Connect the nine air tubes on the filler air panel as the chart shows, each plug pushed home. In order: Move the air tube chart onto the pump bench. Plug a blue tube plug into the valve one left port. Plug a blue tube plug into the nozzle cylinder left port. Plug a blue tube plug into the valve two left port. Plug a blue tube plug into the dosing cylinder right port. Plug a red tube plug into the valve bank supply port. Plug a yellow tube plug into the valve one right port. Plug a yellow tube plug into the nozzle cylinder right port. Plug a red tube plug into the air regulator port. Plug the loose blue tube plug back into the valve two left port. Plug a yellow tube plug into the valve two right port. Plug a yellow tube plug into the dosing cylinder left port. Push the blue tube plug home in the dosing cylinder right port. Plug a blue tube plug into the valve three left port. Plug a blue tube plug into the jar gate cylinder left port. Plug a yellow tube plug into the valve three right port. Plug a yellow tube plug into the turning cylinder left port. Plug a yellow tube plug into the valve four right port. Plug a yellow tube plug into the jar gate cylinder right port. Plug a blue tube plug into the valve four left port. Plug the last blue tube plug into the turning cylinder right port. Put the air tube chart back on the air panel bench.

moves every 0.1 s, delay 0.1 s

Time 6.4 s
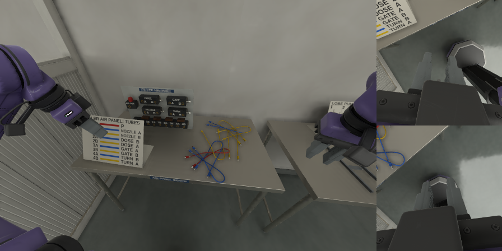C538 R593569308514597522583501445025e627539226 L432566329526593527574499433025e376574272 E515538

R573539510508513493500 L474523517506510495500
R572539510508513492500 L484514511
R572538510507512492500
R568535509507512492500
R562532508506511493500
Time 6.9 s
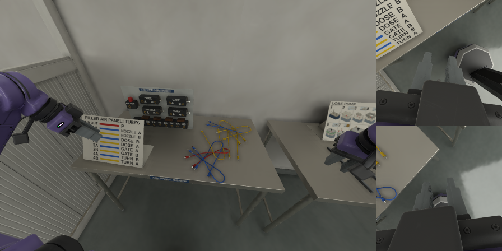C538 R620583312525593528573501432025e633552220 L422575335536588530565500424025e374583264 E515538

R550525506505509494500
R537519505503507495500
R523512503
hold
R505502500
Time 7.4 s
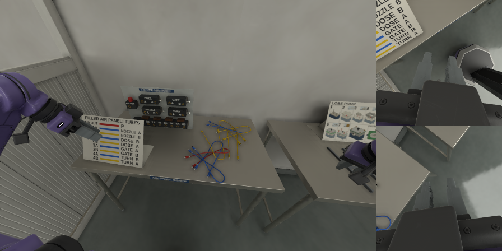C538 R638593315535589530565500424025e635559217 L422575336536588530565500424025e374584264 E515538

hold
hold
hold
R494495505502502498500
R486490510503503497500
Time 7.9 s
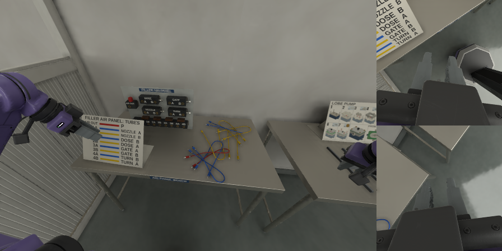C538 R639594315536588530565500424025e635559217 L422575336536588530565500424025e374584264 E515538

R473482519505506494500
R463475525507509492500
R456471529508510490500e483459539
R454470530508511489500e479459542
R460474526507509490500
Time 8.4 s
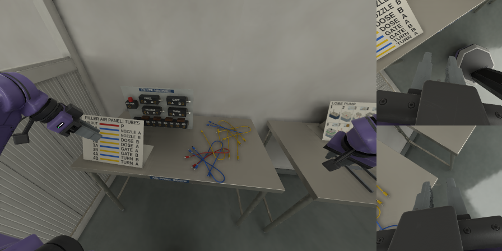C538 R628586322546582532557500418025e632550224 L422575336536588530565500424025e374584264 E515538

R469480520505507493500
R481487513503504496500
hold
hold
hold
